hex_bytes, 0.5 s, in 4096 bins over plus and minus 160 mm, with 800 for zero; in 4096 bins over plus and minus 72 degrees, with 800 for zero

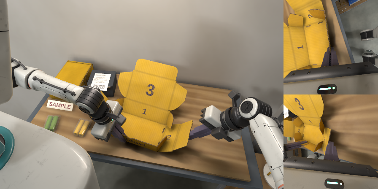R 203 622 417, -44 86 26, 83 50 -24, 0. L -47 673 433, 33 94 13, -34 24 -91, 3. Base. Camera 1517, 3 71 71, 100 -4 0

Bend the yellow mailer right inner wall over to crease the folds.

80E5D59528C08787AE9C28037FA8028057F87FAFFF800800800
